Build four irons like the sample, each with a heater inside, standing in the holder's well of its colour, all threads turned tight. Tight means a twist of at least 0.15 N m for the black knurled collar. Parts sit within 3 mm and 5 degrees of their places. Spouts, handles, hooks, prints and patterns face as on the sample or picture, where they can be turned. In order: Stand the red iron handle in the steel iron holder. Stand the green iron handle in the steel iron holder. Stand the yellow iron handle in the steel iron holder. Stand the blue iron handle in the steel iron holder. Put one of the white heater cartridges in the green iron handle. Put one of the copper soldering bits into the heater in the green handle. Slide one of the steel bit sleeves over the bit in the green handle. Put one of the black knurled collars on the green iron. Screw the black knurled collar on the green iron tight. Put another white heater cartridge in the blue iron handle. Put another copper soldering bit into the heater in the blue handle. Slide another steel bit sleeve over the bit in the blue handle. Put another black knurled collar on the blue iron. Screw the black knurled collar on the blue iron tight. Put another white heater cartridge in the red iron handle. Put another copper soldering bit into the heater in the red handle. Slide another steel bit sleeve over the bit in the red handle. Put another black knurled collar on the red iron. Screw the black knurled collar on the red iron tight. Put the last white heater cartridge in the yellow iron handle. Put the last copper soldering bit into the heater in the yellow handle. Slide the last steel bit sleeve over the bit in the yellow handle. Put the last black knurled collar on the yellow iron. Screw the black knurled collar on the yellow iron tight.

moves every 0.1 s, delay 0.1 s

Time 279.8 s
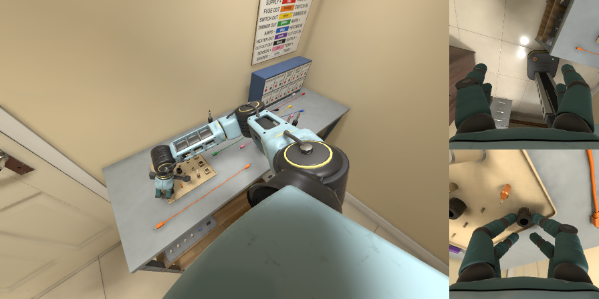C549 R441648317476597499502500400023t519480631i519520631m481517631r481483631e524574341 L394573227501600500562500579112t519566631i519434631m481434631r481566631e405531152 E448550

R501492500t500511497i500486496m500489496r500510496
R502483500t500516495i500478492m500482492r500518492
R505476502500499500500t500515494i500477490m500482491r500518491
R514471506500496500500t500516493i500476489m500487493r500514493
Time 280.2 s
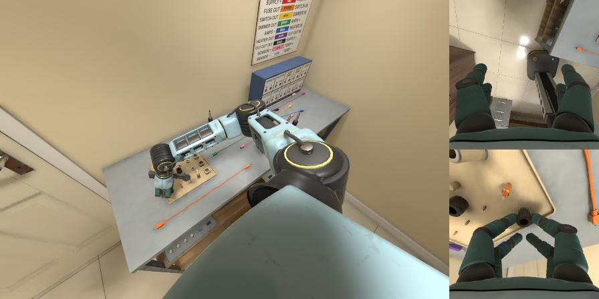C549 R441644317475597499502500400018t519483631i519517631m481506627r481494627e526572342 L394573227501600500562500579112t519566631i519434631m481434631r481566631e405531152 E448550

R524470512500493500500t500516494
R536469519500490500500t500515494r500511494
R545470523500487500500
R551472526500486500500
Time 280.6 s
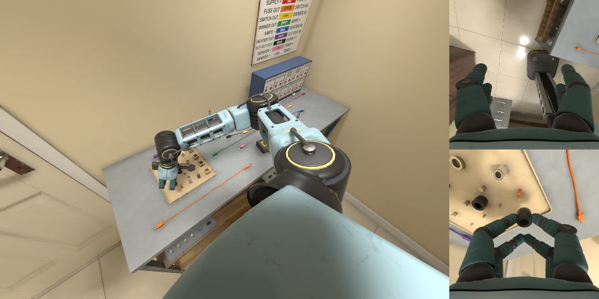C549 R450633322475597497511500401017t519484630i519517631m481506627r481494627e539566344 L394573227501600500562500579112t519566631i519434631m481434631r481566631e405531152 E448550

R554474527500485499500
R555476528500485499500
R555477529499485499500
R555478529499485499500
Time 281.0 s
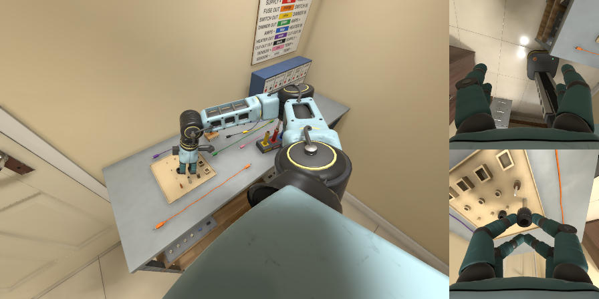C549 R469624332476597493529500404017t519484630i519517631m481506627r481494627e560558340 L394573227501600500562500579112t519566631i519434631m481434631r481566631e405531152 E448550

R556479529500484499500
R556480529500484499500
R557481529500485500500
R557482529500485500500
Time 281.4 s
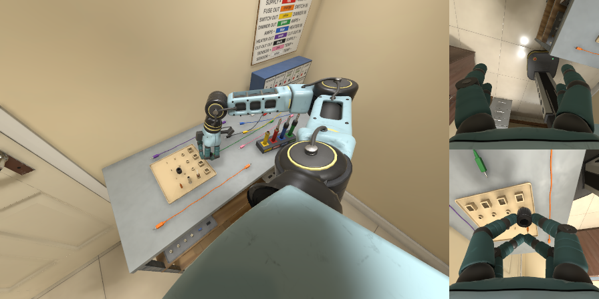C549 R489616342478597488547500412017t519484630i519517631m481506627r481494627e577551331 L394573227501600500562500579112t519566631i519434631m481434631r481566631e404531152 E448550

R557482529500485500500e530492474
R557483530500485499500
R557483529500485499500
R557484529500485499500
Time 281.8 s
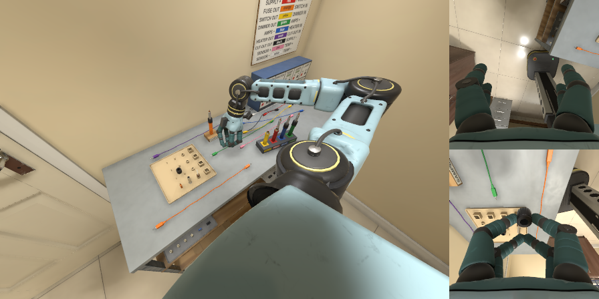C549 R509610353480597485562500422017t519484630i519517631m481506627r481494627e586549322 L393573227501600500562500579112t519566631i519434631m481434631r481566631e404531152 E448550

R557484529500485499500
R557485530500485499500
R558486530500485499500e506500492
R558487530500485499500e503502496
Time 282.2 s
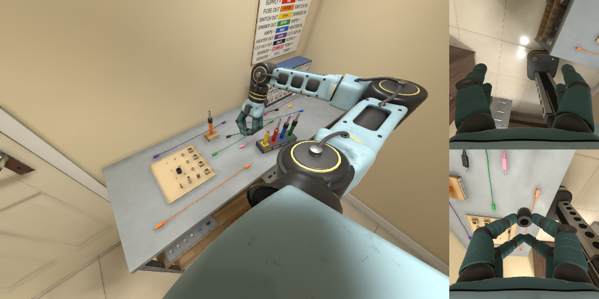C549 R529605364484597481576500435017t519484630i519517631m481506627r481494627e590547317 L393573227501600500562500579112t519566631i519434631m481434631r481566631e404531152 E448550

R557488529500485499500
R554489528500486499500
R551490526500487499500
R545493523501489499500
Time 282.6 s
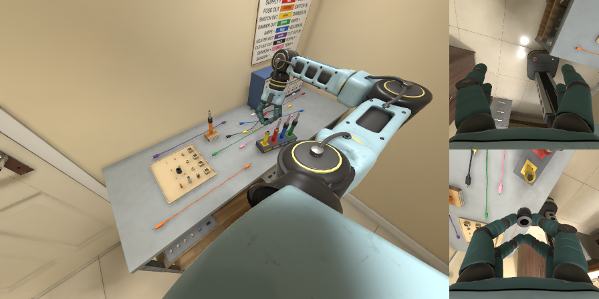C549 R549600375487597478586500450017t519484630i519517631m481506627r481494627e589547318 L393573227500600500562500579112t519566631i519434631m481434631r481566631e404531152 E448550

R539495519501490499500
R531499515501493499500
R524502511500495499500
R515504507
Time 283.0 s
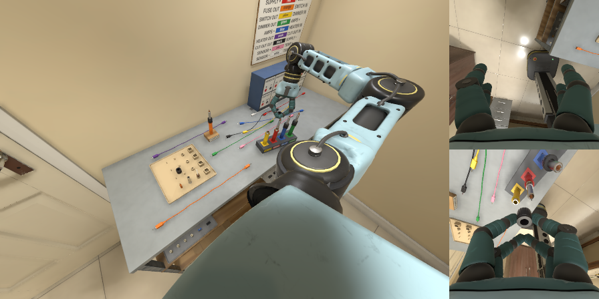C549 R563599382490597477591500459017t519484630i519517631m481506627r481494627e587547320 L393573227500600500562500579112t519566631i519434631m481434631r481566631e404531152 E448550

R507505503
R502504500501499500500
hold
hold
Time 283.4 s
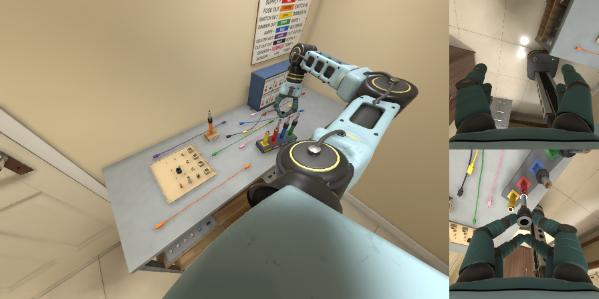C549 R565601383490597477592500461017t519484630i519517631m481506627r481494627e587547321 L393573227500600500562500579112t519566631i519434631m481434631r481566631e404531152 E448550

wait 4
R500499498
hold
hold
R500499498
hold
hold
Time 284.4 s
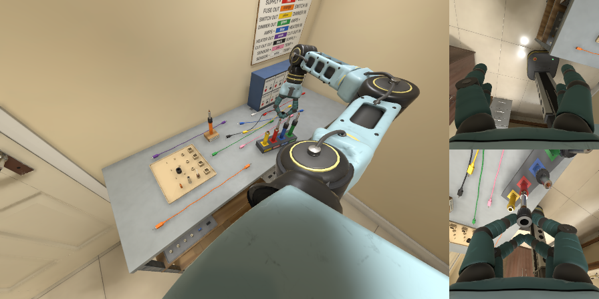C549 R565601383490597477592500461017t519484630i519517631m481506627r481494627e587547320 L393573227500600500562500579112t519566631i519434631m481434631r481566631e404531152 E448550

R499500498500500499500
R498501498499500499500
R498503498
R499505498
R500508499
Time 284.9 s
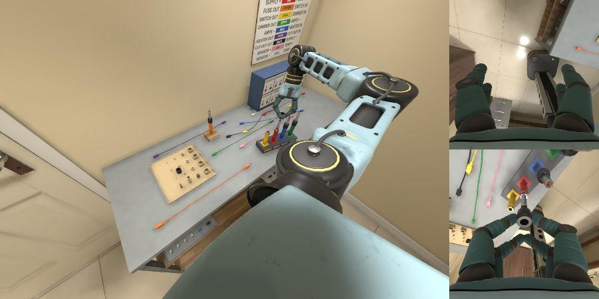C549 R565602383491597476592499461017t519484630i519517631m481506627r481494627e587547321 L393573227500600500562500579112t519566631i519434631m481434631r481566631e404531152 E448550

R500509499
R500510499
R501510498
R501510498
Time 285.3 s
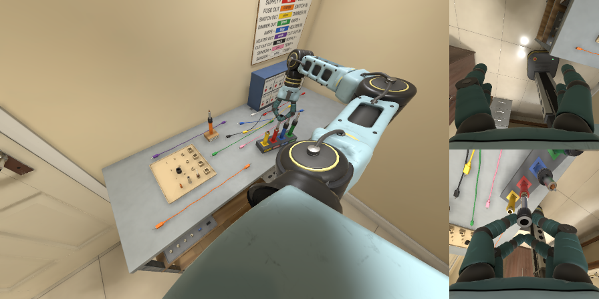C549 R565605383491597476592499461017t519484630i519517631m481506627r481494627e587547321 L393573227500600500562500579112t519566631i519434631m481434631r481566631e404531152 E448550

R501509499
R500508499
R500506499
R500505498
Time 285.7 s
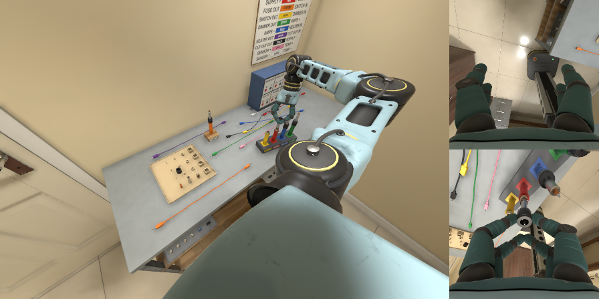C549 R565609383491597476592499461017t519484630i519517631m481506627r481494627e586548321 L393573227500600500562500579112t519566631i519434631m481434631r481566631e404531152 E448550

R500505498
R500504498
R500503499
hold
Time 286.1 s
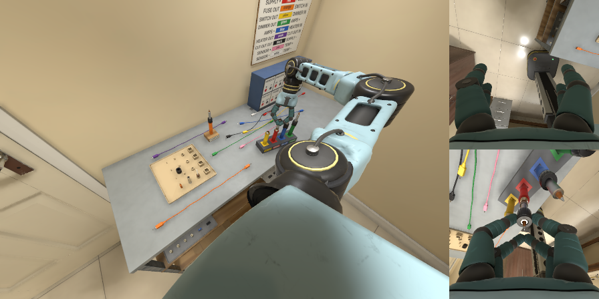C549 R565611383491597476592499461017t519484630i519517631m481506627r481494627e586548321 L393573227500600500562500579112t519566631i519434631m481434631r481566631e404531152 E448550

hold
hold
R500503498
R501507498t500514495i500475489m500489495
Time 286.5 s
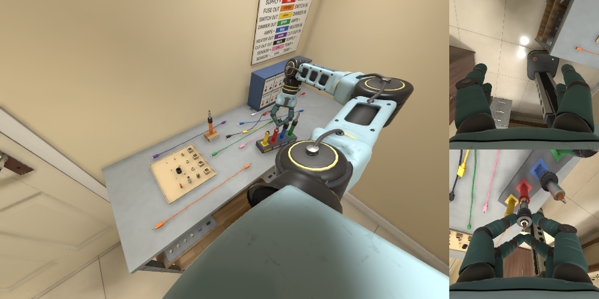C549 R565612383491597476592499461017t519484630i519517631m481506627r481494627e586548322 L393573227500600500562500579112t519566631i519434631m481434631r481566631e404531152 E448550

R501511499
R501513499
R500514499e499505502
R500513499
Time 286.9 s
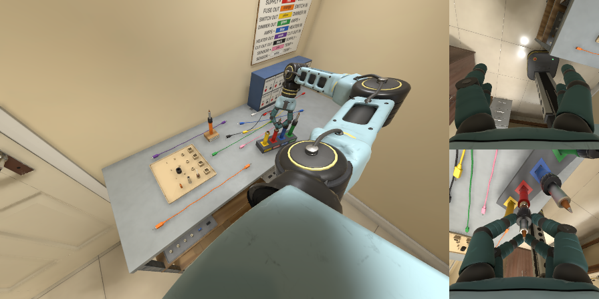C549 R565617383491597476592499461017t519483631i519517631m481506627r481494627e586549322 L393573227500600500562500579112t519566631i519434631m481434631r481566631e404531152 E448550

R500511499
R500510498
hold
R500502498
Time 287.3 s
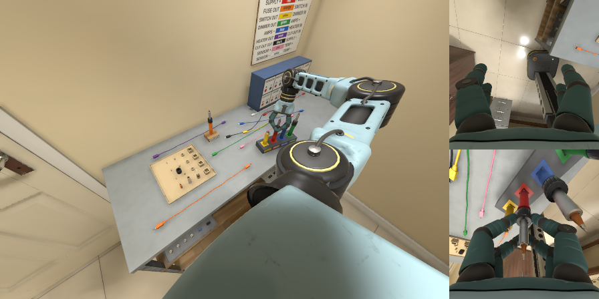C549 R565620383491597476592499461017t519483631i519517631m481506627r481494627e585550323 L393573227500600500562500579112t519566631i519434631m481434631r481566631e404531152 E448550

hold
hold
R499501500500513500500i500477489m500490495r500510495
R498501501500528500500t500513496i500479491m500492496r500508496
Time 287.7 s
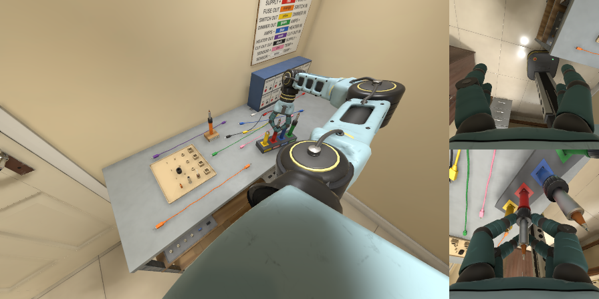C549 R565620383490597477591499458017t518483631i519517631m481506627r481494627e586550323 L393573227501600500562500579112t519566631i519434631m481434631r481566631e404531153 E448550

R496501503500546500500t500512496i500480492m500494497r500507497
R496501504500558500500t500511496i500481492r500506497
R496502506500565500500t500511497i500483493m500495498r500505498e512498485
R497502507500568500500t500510497m500496498r500504498
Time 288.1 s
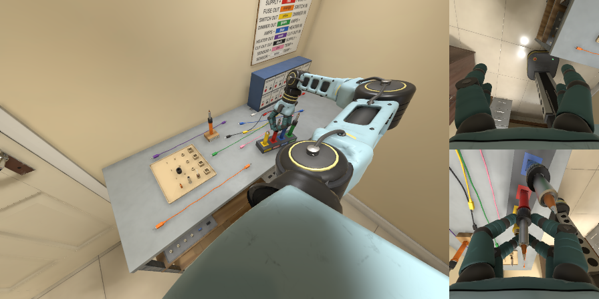C549 R563620385479597488547499412017t518483631i519517631m481506627r481494628e589548319 L393573227501600500562500579112t519566631i519434631m481434631r481566631e404531153 E448550

R499501507500568501500
R501501507500567501500i500485494m500497499r500503499
R502501506500558501500t501509497e508493487
R502501504500546501500t500507498i500489496m500498499r500502499
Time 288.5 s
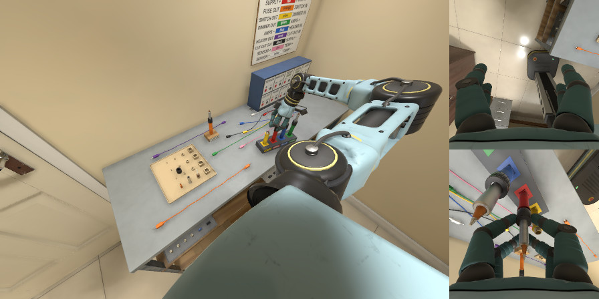C549 R563620388477597507468499405018t518483631i519517631m481507628r481493628e592545313 L393573227500600500562500579112t519566631i519434631m481434631r481566631e404531153 E448550

R502501502500527501500t500502500i500496499m500499500r500501500
R501501500501511500500t500499500i500501500m500501500r500499500
R500501500501502500500t500497500i500503500m500503500r500497500
R500501499500498500500t500495500i500505500m500505500r500495500
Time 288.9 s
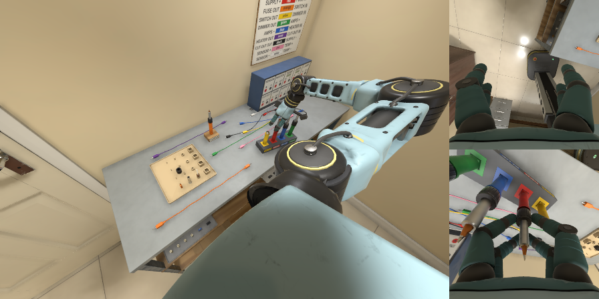C549 R563621389479597513447500415021t518481631i519519631m481508628r481492628e593544311 L393573227500600500562500579112t519566631i519434631m481434631r481566631e404531153 E448550

R499500498500488500500t500494500i500506500m500511502r500489502
R499499496499477499500t500497499i500503500m500511502r500489502
R498499494499462497500m500509502r500491502
R498499493499451496500t500501500m500506501r500494501
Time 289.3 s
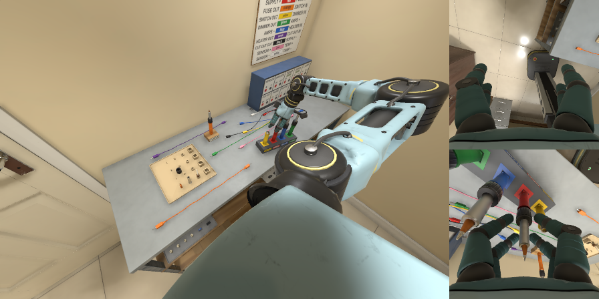C549 R563621388478597506470500404030t518477631i519523631m481518630r481482630e592545313 L393573227500600500562500579112t519566631i519434631m481434631r481566631e404531153 E448550

R499500492500444496500m500504501r500496501
R500500491501442496500e494507510
R502500490502441496500e496506506
R504499491502442496500e496504506
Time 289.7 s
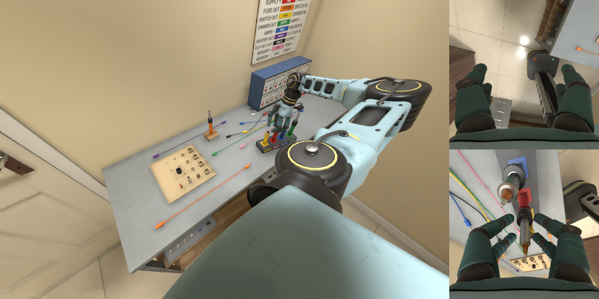C549 R563621385484598493540500408030t518477631i519523631m481522631r481478631e590547317 L393573227500600500562500579112t519566631i519434631m481434631r481566631e404531152 E448550

R505499492503442496500e497500504
R505499493503443497500e499500501
R505500494503451498500
R505500496503461499500t501505500i500495500m500496500r500504500
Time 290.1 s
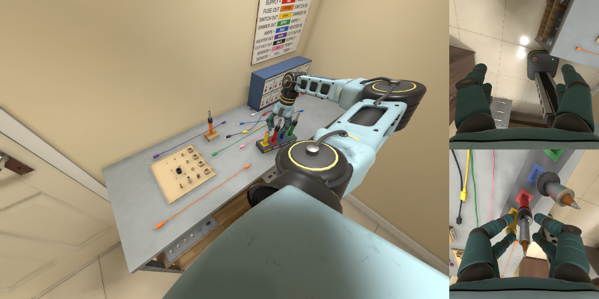C549 R565621382495599489590500456030t518477631i519523631m481522631r481478631e589547318 L393573227500600500562500579112t519566631i519434631m481434631r481566631e404531152 E448550

R504499497502476499500
R502499498501488500500t500505500i500495500m500496500r500505500
Rt500504500i500495500m500496500r500504500
R500499499500501500500t500506498i500492498m500493498r500507498
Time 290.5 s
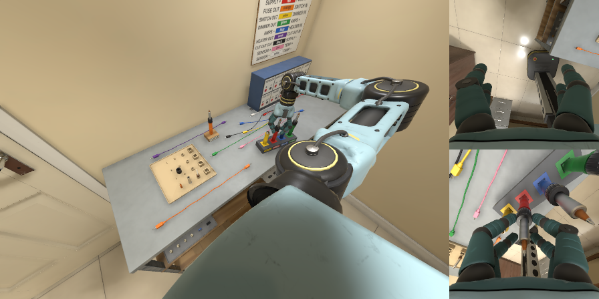C549 R566621382497599490597500477020t519482631i519519631m481518631r481483631e590547317 L393573227500600500562500579112t519566631i519434631m481434631r481566631e404531152 E448550

R499499499500512500500t500516493i500476489m500477490r500522490
R497499500500525500500t500524487i500464478m500467480r500533480
R495499502500542500500t500521489i500467481m500476485r500525485
R494499504500554500500t500520491i500469483m500483490r500518490e501500498
